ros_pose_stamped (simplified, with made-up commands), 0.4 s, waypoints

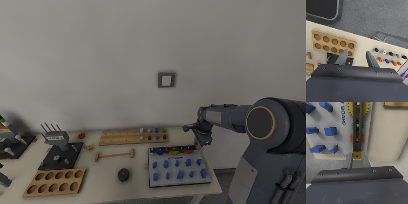R 430 -282 70, 0 -1 -100, 100 9 0, 25. L 286 533 153, 0 0 -100, -15 99 0, 57. Base. Camera 59 -8 658, 79 -7 -60, -9 -100 0
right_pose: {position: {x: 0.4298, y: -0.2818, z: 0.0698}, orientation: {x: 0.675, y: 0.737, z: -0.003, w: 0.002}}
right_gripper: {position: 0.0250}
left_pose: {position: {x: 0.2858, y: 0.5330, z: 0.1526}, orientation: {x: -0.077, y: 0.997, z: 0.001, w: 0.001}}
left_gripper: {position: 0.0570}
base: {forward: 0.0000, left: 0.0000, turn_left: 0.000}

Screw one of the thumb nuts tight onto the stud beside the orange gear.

right_pose: {position: {x: 0.4283, y: -0.2786, z: 0.0692}, orientation: {x: 0.934, y: 0.357, z: -0.001, w: -0.002}}
right_gripper: {position: 0.0000}
left_pose: {position: {x: 0.2858, y: 0.5335, z: 0.1524}, orientation: {x: -0.077, y: 0.997, z: 0.000, w: 0.001}}
base: {forward: -0.0001, left: 0.0002, turn_left: 0.000}
